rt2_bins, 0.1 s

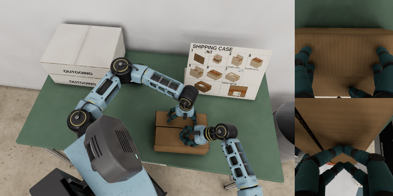R 389 -41 132, -33 56 -76, -72 -67 -17, 0, tips 18 -8 130, 19 5 128, -19 7 130, -19 -7 130. L 456 32 125, 0 0 -100, 68 -74 0, 112, tips 19 66 131, 19 -66 131, -19 -66 131, -19 66 131. Base. Camera 53 -177 1062, 33 38 -86, 73 -68 -2

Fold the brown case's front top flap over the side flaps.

0 122 123 136 128 128 128 188 128 128 128 128 128 128 128 128 128 128 128 128 133 133 137 128 128 128 0 128 128 128 128 128 128 128 128 128 128 128 128 128 128 128
